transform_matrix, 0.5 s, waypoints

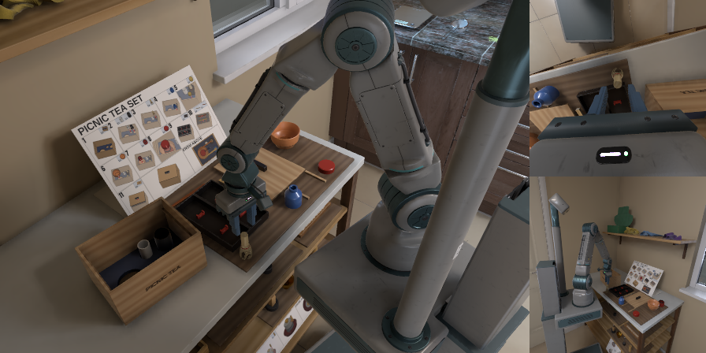R 331 232 131, 1 2 -100, -7 100 2, 37. Base. Camera -226 583 892, 59 -44 -68, -62 -78 -3
matrix: -0.998 -0.070 0.005 0.331 -0.070 0.997 0.016 0.232 -0.007 0.016 -1.000 0.131; gripper: 0.037
base: 0.000 0.000 0.000

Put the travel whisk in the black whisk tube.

matrix: -0.998 -0.070 0.005 0.334 -0.070 0.997 0.016 0.232 -0.006 0.015 -1.000 0.092
